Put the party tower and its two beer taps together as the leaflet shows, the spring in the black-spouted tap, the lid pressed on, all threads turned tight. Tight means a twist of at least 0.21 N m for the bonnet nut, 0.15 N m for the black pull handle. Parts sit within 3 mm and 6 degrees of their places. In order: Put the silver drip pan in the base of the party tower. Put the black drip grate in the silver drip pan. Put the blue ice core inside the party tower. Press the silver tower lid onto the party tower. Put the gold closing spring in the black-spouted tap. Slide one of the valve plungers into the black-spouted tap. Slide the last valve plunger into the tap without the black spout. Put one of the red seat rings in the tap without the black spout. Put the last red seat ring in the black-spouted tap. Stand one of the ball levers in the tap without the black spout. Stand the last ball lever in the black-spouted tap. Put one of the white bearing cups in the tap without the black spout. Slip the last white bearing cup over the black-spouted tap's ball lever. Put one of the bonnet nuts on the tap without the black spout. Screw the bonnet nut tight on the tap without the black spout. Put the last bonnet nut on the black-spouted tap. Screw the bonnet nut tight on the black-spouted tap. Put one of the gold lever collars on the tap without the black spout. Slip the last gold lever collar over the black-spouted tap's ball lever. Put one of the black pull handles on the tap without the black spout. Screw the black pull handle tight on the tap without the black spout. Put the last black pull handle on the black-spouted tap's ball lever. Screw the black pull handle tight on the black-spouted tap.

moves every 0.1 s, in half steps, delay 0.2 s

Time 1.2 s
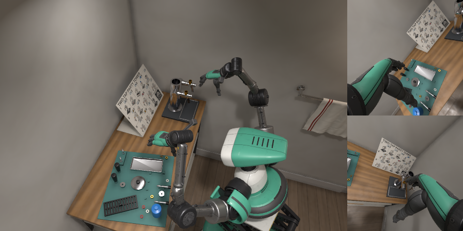C550 R553722481501600500421500562096t515488623i521606624m504606625r487607622l472604602e624738483 L494733396501600500579500438096t515512623i521394624m504394625r487393622l472396602e513751329

hold
R502494499 L502494499
R505484496e503486497 L503484497e502488499
R506470494501500502500e507472496 L507470496501500502500e503474497
R508456493e511458495 L508456493e506462494
R507450496e508452491 L507450496e506456498
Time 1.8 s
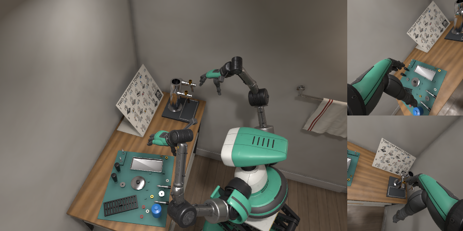C550 R553720481501600500421500562096t515488623i521606624m504606625r487607622l472604602e624737482 L494731396501600500579500438096t515512623i521394624m504394625r487393622l472396602e513750330

R504444499e506446486 L501444497e506452505
R499446498502500499500e505446484 L500446500500500500500e508452504
R500452500e507450487 L500452500e507456502
R500456500e508454491 L500456500e504458501
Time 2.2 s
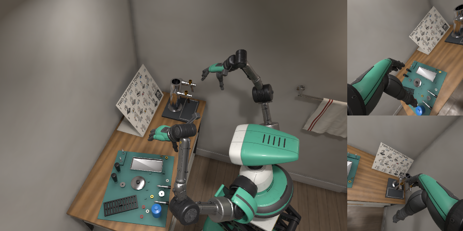C550 R555710480500600500421499562096t515488623i521606624m504606625r487607622l472604602e626727480 L495721395500600501579501438096t515512623i521394624m504394625r487393622l472396602e515741330

R500460500e511454495 L500460500e504462499
R500458500e511454495 L500458500e504460499
R500456500e510452493 L500456500e504460501
R500454500e510450491 L500454500e507458502
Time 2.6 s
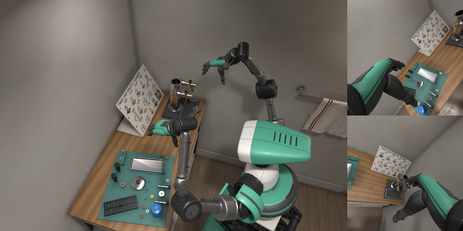C550 R555700480500600501421499562096t515488623i521606624m504606625r487607622l472604602e627717477 L495712395500600501579501438096t515512623i521394624m504394625r487393622l472396602e516732330

R499456503e510452491 L500456500e505460503
R499456503e508452491 L499456503e505460503
R498454501e507450489 L499454503e508458504
R498456501e507452489 L499456503e507458502
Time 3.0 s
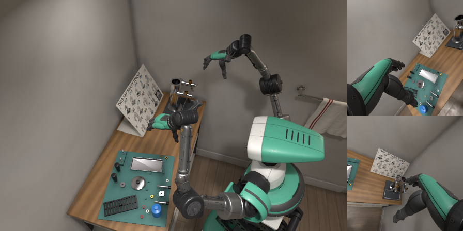C550 R555690480500600501421499562096t515488623i521606624m504606625r487607622l472604602e629707475 L495701395500600501579501438096t515512623i521394624m504394625r487393622l472396602e518723331

R498456501e505452490 L498458501e507458502
R499458503e505454490 L498458501e507460502
R497460503e505456490 L498460501e507460502
R497462503e503456489 L499460503e506462505
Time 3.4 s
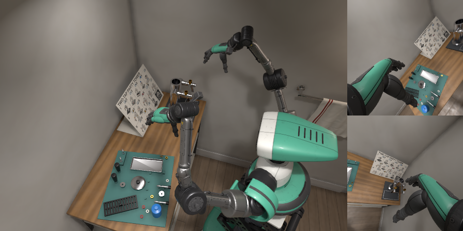C550 R554681480500600501421499562096t515488623i521606624m504606625r487607622l472604602e630696473 L494692396500600501579501438096t515512623i521394624m504394625r487393622l472396602e519714331

R497462503498500501500e503458491 L499462503499500498500e506462505
R498466501e505460494 L497466503e505464503
R498476501499500498500e506466500 L497476503e503470495
R497488503e503480501 L497486503
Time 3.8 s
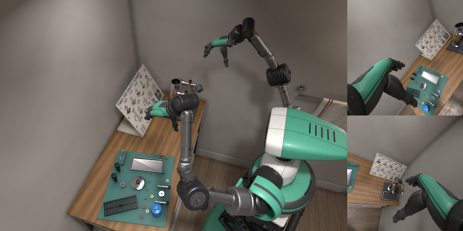C550 R554673481500600500421500562096t515488623i521606624m504606625r487607622l472604602e631687471 L494685396501600500579500438096t515512623i521394624m504394625r487393622l472396602e521705332

L498496501
hold
hold
hold
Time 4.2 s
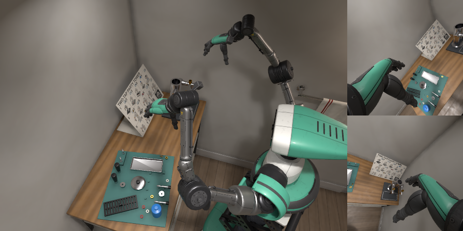C550 R553671481501600500421501562096t515488623i521606624m504606625r487607622l472604602e631683471 L494683396501600500579500438096t515512623i521394624m504394625r487393622l472396602e521701332

hold
B501501501
B505505507
B512512516
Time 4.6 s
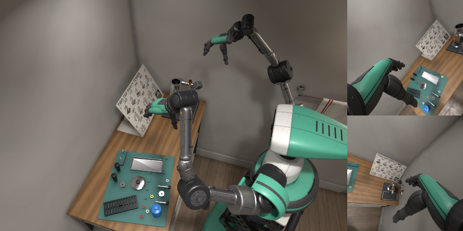C550 R553671482501600500421501562096t515488623i521606624m504606625r487607622l472604602e631683471 L493683397501600500579500438096t515512623i521394624m504394625r487393622l472396602e521701332

B519519526
B525526534
B530532541
B533536546
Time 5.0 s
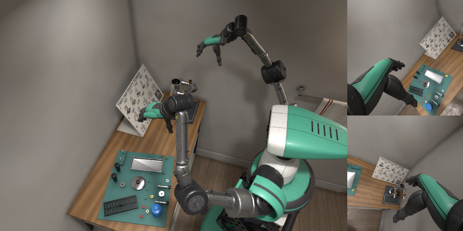C550 R545671478500600500419500559096t515488623i521606624m504606625r487607622l472604602e622683470 L489682391500600500581500442096t515512623i521394624m504394625r487393622l472396602e517701327

B535538549
B536539551
B536539550
B534536547
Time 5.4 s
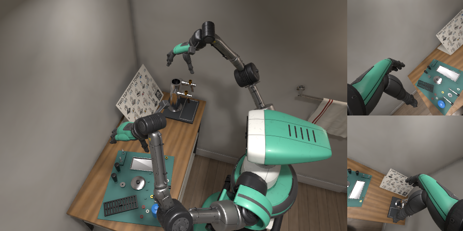C550 R511671462501600500412501548096t515488623i521606624m504606625r487607622l472604602e590683465 L466683369501600500588500452096t515512623i521394624m504394625r487393622l472396602e505701309

B530532542
B526527536
B520521528
B514514519
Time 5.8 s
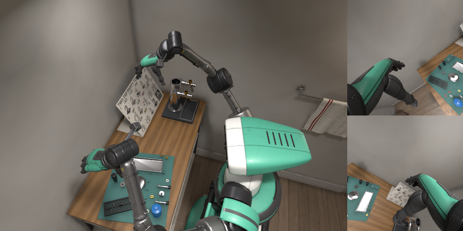C550 R476671439501600501406501534096t515488623i521606624m504606625r487607622l472604602e558683455 L446683340501600500594499466096t515512623i521394624m504394625r487393622l472396602e494701289

B506507509
hold
hold
hold
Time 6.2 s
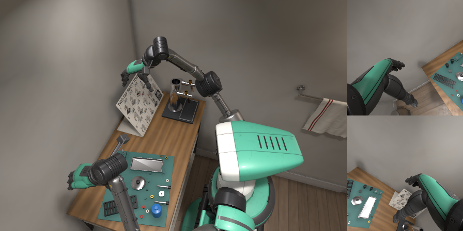C550 R466671431501600501405501530096t515488623i521606624m504606625r487607622l472604602e544683449 L441683330501600501595499470096t515512623i521394624m504394625r487393622l472396602e490701280

hold
hold
hold
hold
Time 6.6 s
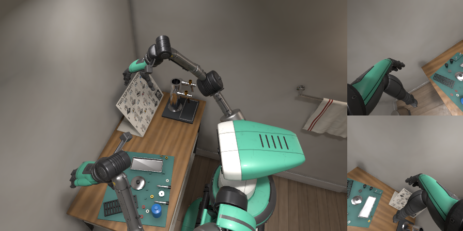C550 R468671432500600501405500530096t515488623i521606624m504606625r487607622l472604602e544683449 L442682331500600500595500470096t515512623i521394624m504394625r487393622l472396602e490701280

hold
L500506513501508504500e503502491
L495518525502516508500e502510485
L490532536505524511500e498526480
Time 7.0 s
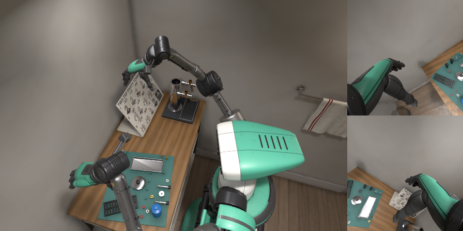C550 R467671431501600501405500530096t515488623i521606624m504606625r487607622l472604602e544683449 L442682331500600500595500470096t515512623i521394624m504394625r487393622l472396602e490701280

L487538546507532515500e494536481
L486542550507536517500
L487540554508536519500
L487540554508536519500
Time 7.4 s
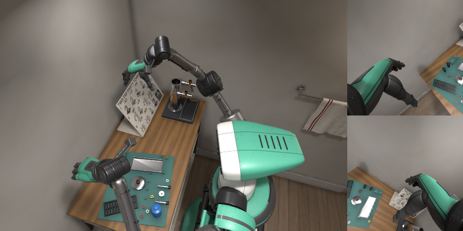C550 R467671431501600501405500530096t515488623i521606624m504606625r487607622l472604602e544683449 L439689339492600504587509452096t515512623i521394624m504394625r487393622l472396602e490706276

L487542554507536517500
L487544552507536517500
R500500500 L484544551509536516500
L484542551510536518500
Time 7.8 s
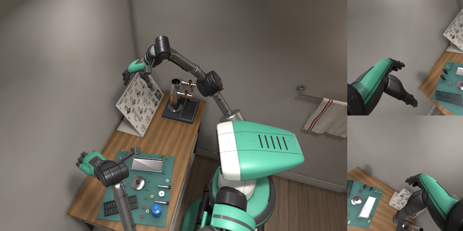C550 R467671431501600501405500530096t515488623i521606624m504606625r487607622l472604602e544683449 L436698351482598513571522433096t515512623i521394624m504394625r487393622l472396602e488714274

L485542553508536519500
L487542552507536517500
L487542554507536517500
L485544553507536517500
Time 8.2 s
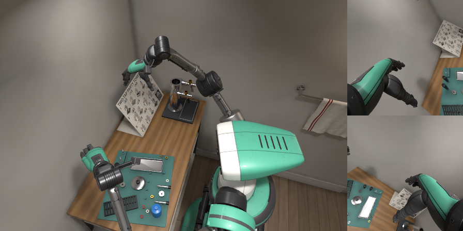C550 R467671431501600501405500530096t515488623i521606624m504606625r487607622l472604602e544683449 L433705360475594522551532420096t515512623i521394624m504394625r487393622l472396602e487723274

L485544553508536519500
L485544553507536517500
L485544553507536517500
L483542553507536517500
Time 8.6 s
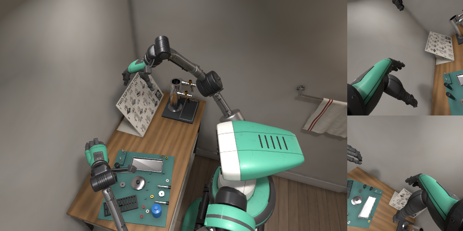C550 R467671431501600501405500530096t515488623i521606624m504606625r487607622l472604602e544683449 L430715373471589536521542412096t515512623i521394624m504394625r487393622l472396602e484731278

L483542553508536519500
L485544553508536519500
L484544551508534519500
L484542549507534517500
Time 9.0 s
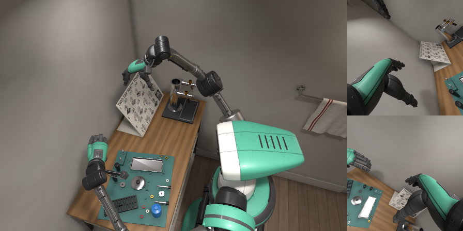C550 R467671431501600501405500530096t515488623i521606624m504606625r487607622l472604602e544683449 L427724385471583547492547412096t515512623i521394624m504394625r487393622l472396602e482738286

L485538546507532515500
L488528537506526513500
L493520525503518510500
L498510513
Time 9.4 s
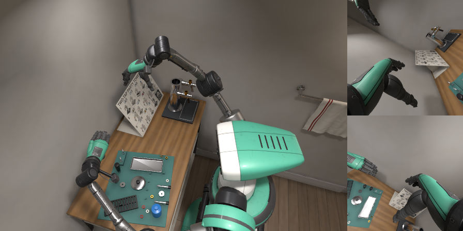C550 R467671431501600501405500530096t515488623i521606624m504606625r487607622l472604602e544683449 L424731394475578557470550419096t515512623i521394624m504394625r487393622l472396602e480743298

hold
hold
hold
hold
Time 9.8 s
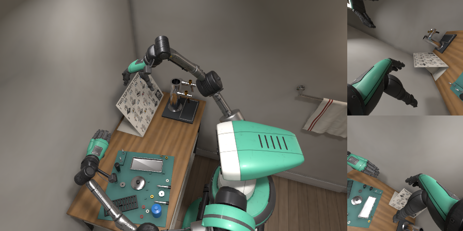C550 R467671431501600501405500530096t515488623i521606624m504606625r487607622l472604602e544683449 L423734398476576560461549422096t515512623i521394624m504394625r487393622l472396602e479744303

hold
R491492497498498507500
R480484489496494516500
R468474485496490526500
R459468481495490533500
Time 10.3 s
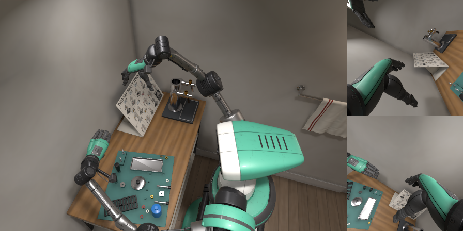C550 R466670431498600500404498529096t515488623i521606624m504606625r487607622l472604602e544683449 L423734398476576560462549422096t515512623i521394624m504394625r487393622l472396602e479744302

R454460479494488535500
R451454475492488536500
R454448474493488538500
R458446473493488538500
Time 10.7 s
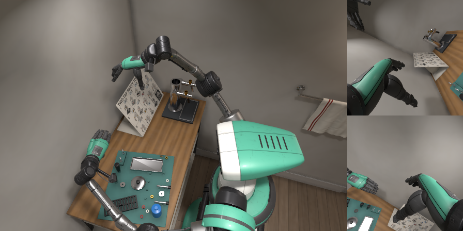C550 R456663427476597495405477521096t515488623i521606624m504606625r487607622l472604602e544684450 L423734398476576560462549422096t515512623i521394624m504394625r487393622l472396602e479744302

R465444473495488537500
R470444476495488537500
R474440477493486538500
R478440475493486538500
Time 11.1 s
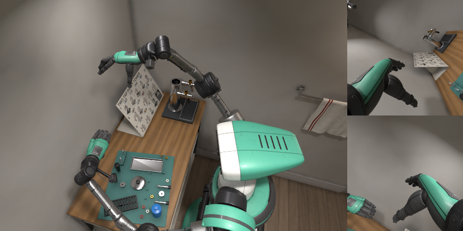C550 R447651421452587488412454515096t515488623i521606624m504606625r487607622l472604602e542684448 L423734398476576560462549422096t515512623i521394624m504394625r487393622l472396602e479744302

R484438476493488538500
R488438474493488538500
R492434475492488536500
R495434476492488536500
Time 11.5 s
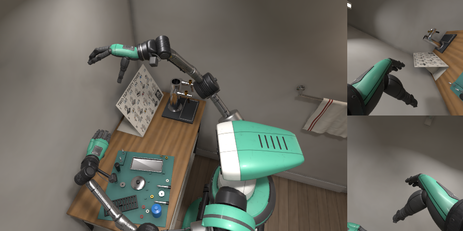C550 R442640416435574481424436510096t515488623i521606624m504606625r487607622l472604602e541685449 L423734398476576560462549422096t515512623i521394624m504394625r487393622l472396602e479744302

R502434479493486538500
R506436479493486538500
R511436480493488538500
R514436479495488537500
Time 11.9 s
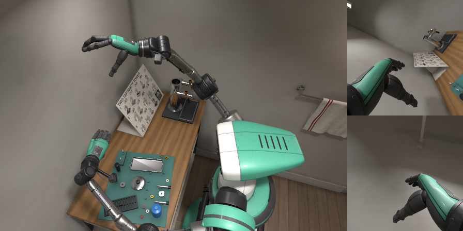C550 R441626411421554471442419508096t515488623i521606624m504606625r487607622l472604602e540686448 L423734398476576560462549422096t515512623i521394624m504394625r487393622l472396602e479744302

R519438480494488535500
R520444483493488531500
R517458488495492525500
R513470494497494518500
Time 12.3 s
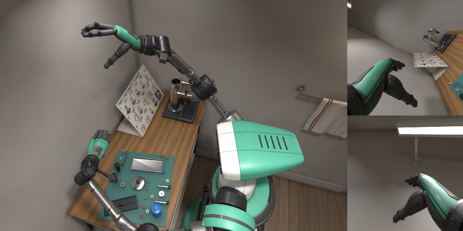C550 R443612407413531462464407507096t515488623i521606624m504606625r487607622l472604602e538688448 L423734398476576560462549422096t515512623i521394624m504394625r487393622l472396602e479744302

hold
R502494499499498504500
hold
hold
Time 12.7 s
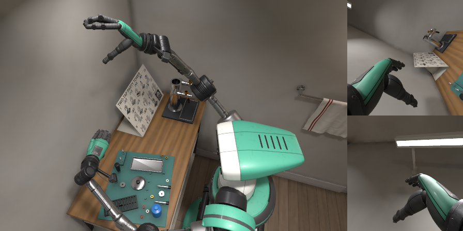C550 R446605405412518457476403508096t515488623i521606624m504606625r487607622l472604602e538688448 L423734398476576560462549422096t515512623i521394624m504394625r487393622l472396602e479744302

hold
R501500497497500499500
R505498494496496499500
R509496489494490500500
R514496483489484499500e502500506
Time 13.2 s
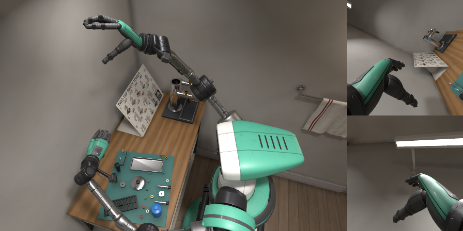C550 R446605404412517456477403509096t515488623i521606624m504606625r487607622l472604602e537688448 L423734398476576560462549422096t515512623i521394624m504394625r487393622l472396602e479744302

R518494478485480498500e504500507
R525490473480474498500e504500507
R530488470476468497500e502504506
R534486469472464496500e502504508
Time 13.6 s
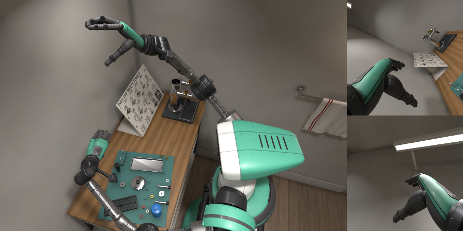C550 R449603400418513445475404514096t515488623i521606624m504606625r487607622l472604602e538688449 L423734398476576560462549422096t515512623i521394624m504394625r487393622l472396602e479744302

R539486469469460493500e503506510
R547482469464454490500e503506510
R552478473461450489500e505504511
R554478479456446486500e504510513
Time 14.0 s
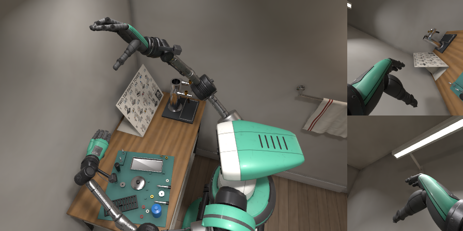C550 R455601394433504426468409524096t515488623i521606624m504606625r487607622l472604602e538689450 L423734398476576560462549422096t515512623i521394624m504394625r487393622l472396602e479744302

R556476485453444483500e502508512
R554476492450440480500e502510512
R551474503447438479500e504508513
R546476513444434473500e505510515
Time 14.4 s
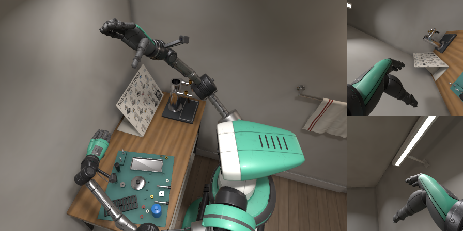C550 R468596388464483408448422535096t515488623i521606624m504606625r487607622l472604602e539690453 L423734398476576560462549422096t515512623i521394624m504394625r487393622l472396602e479744302

R540478521441432470500
R531480532437432465500
R516486539436432461500 L500500500
R503496545435432457500e507514517
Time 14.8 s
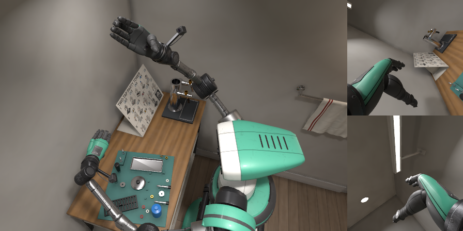C550 R479588392503445417417453529096t515488623i521606624m504606625r487607622l472604602e540692455 L423734398476576560462549422096t515512623i521394624m504394625r487393622l472396602e480744302

R487508546433432454500
R471520549430434448500
R458534547429434447500
R449550539430438442500
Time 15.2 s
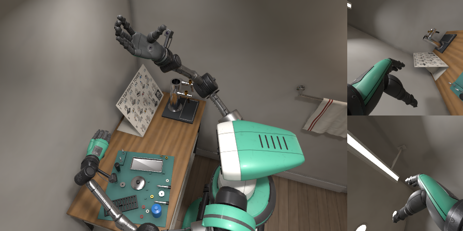C550 R480587401512414450401485503096t515488623i521606624m504606625r487607622l472604602e542694459 L423734398476576560462549422096t515512623i521394624m504394625r487393622l472396602e479744302

R440568531431440438500
R438586521429444434500
R436604511431450431500
R441618497434454428500e510508514
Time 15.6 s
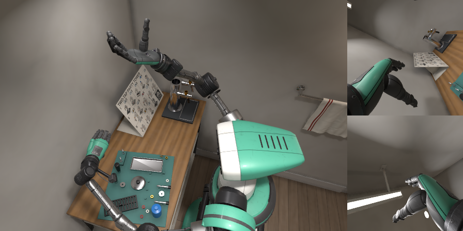C550 R469596411484401499410515459096t515488623i521606624m504606625r487607622l472604602e544696462 L423734398476576560462549422096t515512623i521394624m504394625r487393622l472396602e479744302

R452630486435458426500e515504514
R465642475438464423500e513508515
R479650467442468420500e510510514
R496652461446472420500e510508512
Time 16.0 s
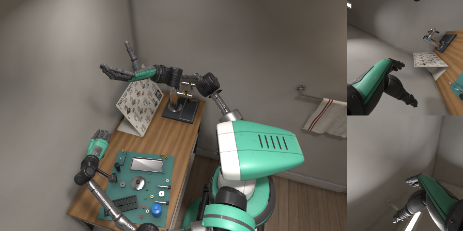C550 R454626413429436530445523420096t515488623i521606624m504606625r487607622l472604602e546699465 L423734398476576560462549422096t515512623i521394624m504394625r487393622l472396602e479744302

R512652457450476419500e510508512
R530648453456480419500e510508512
R546642452461484420500e507510510
R559632455466488423500e509508510
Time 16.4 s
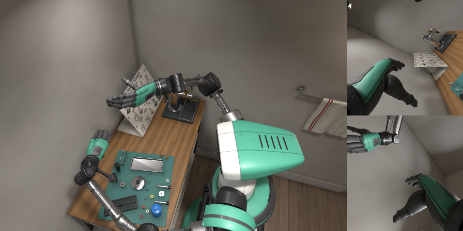C550 R452655406405489529470515406096t515488623i521606624m504606625r487607622l472604602e548701468 L423734398476576560462549422096t515512623i521394624m504394625r487393622l472396602e479744302

R569620458471490425500e509506508
R576604462476492430500e507508508
R582592466481492433500e506506506
R583580470484494436500e506504506
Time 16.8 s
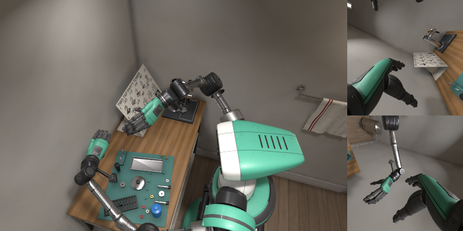C550 R466688395415551514484501401096t515488623i521606624m504606625r487607622l472604602e550703470 L423734398476576560462549422096t515512623i521394624m504394625r487393622l472396602e479744302

R582568475486496441500e506506506
R578556480490496449500e506506506
R571548486494496454500e506504505
R564534489496496459500e503502503
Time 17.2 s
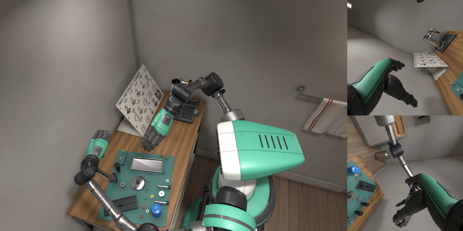C550 R482704389441580505487497401096t515488623i521606624m504606625r487607622l472604602e552704472 L423734398476576560462549422096t515512623i521394624m504394625r487393622l472396602e479743302

R556526491496496466500e503504503
R546520494497498471500
R534516496500498479500
R524508497500498485500
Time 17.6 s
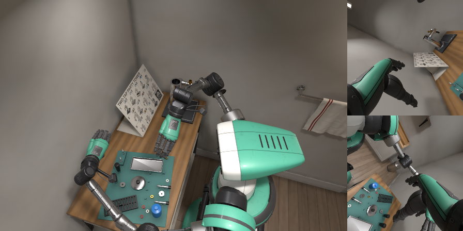C550 R497712387466594501489497401096t515488623i521606624m504606625r487607622l472604602e553705473 L423734398476576560462549422096t515512623i521394624m504394625r487393622l472396602e479744302

R514504498500500492500
hold
R502500499
R500500500
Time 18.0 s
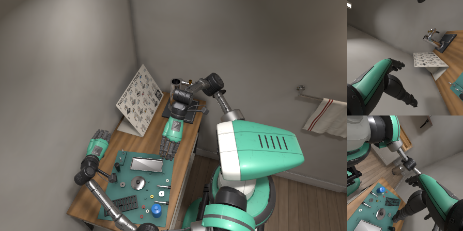C550 R502715386477597500489497401096t515488623i521606624m504606625r487607622l472604602e553706473 L423734398476576560462549422096t515512623i521394624m504394625r487393622l472396602e479744302

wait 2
Ri499500500m500491500r500498500
Ri497500500m500470494r500475500l501490505
Ri495500500m501447474r501445484l504460505
Ri495500500m502449453r502440459l507438484
